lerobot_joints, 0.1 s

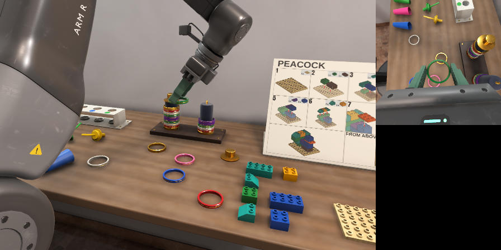R joints 13 37 69 35 83 73, 579 -42 177, 2 58 -82, 100 -4 -1, 54. Torso joints 371. Base. Camera -57 -248 344, 90 25 -35, 28 -96 2
{"j1.pos": 12.7, "j2.pos": 36.9, "j3.pos": 69.5, "j4.pos": 34.9, "j5.pos": 82.8, "j6.pos": 72.6, "grip.pos": 49, "t1.pos": 370.9, "forward.pos": 0.0, "left.pos": 0.0, "turn_left.pos": 0.0}

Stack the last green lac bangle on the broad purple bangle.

{"j1.pos": 13.2, "j2.pos": 42.7, "j3.pos": 59.5, "j4.pos": 35.0, "j5.pos": 85.2, "j6.pos": 76.6, "grip.pos": 45, "t1.pos": 370.8, "forward.pos": -0.2, "left.pos": -0.1, "turn_left.pos": 0.0}
